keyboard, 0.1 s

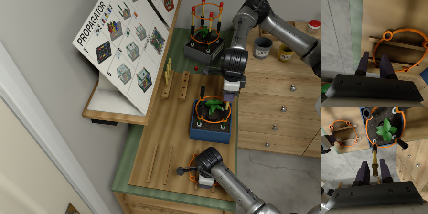R 209 790 690, 0 100 0, 20 0 98, 28. L 110 1031 450, 0 100 -1, 19 1 98, 30. Base. Camera 1093, -5 77 63, 100 7 0

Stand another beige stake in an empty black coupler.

R> r4
